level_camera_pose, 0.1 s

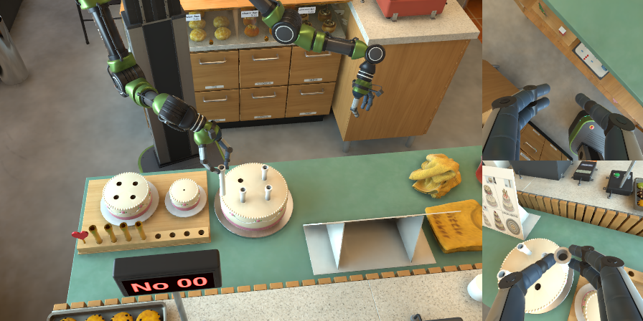R -74 1096 864, 36 69 -62, -86 -1 -51, 16, tips 0 -17 145, 12 17 147, -12 14 147. L 476 1240 1268, 15 98 -9, -71 4 -71, 38, tips 0 28 146, 12 -27 147, -12 -27 147. Base. Camera 2169, -1 78 63, 100 1 0
R481774466536569438414499449016t500500500i500500500m500500500 L619810567515598491429504429038t500500500i500500500m500500500 B500500500

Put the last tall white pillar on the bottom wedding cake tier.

R491775479542570442419500441001t500508497i500493498m500494498 L619810567515598491429504429039i500499500m500499500
